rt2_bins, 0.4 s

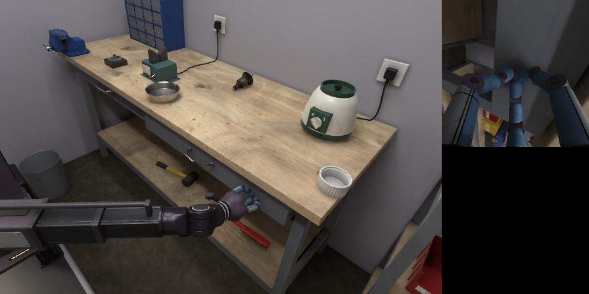R 519 735 38, 0 93 -38, 34 35 87, 9, tips 0 -12 147, 10 6 146, -12 7 147. Camera 863 206 727, -54 58 -61, 72 70 3

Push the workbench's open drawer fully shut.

0 128 130 128 128 128 128 230 128 128 128 129 128 129 128 128 128
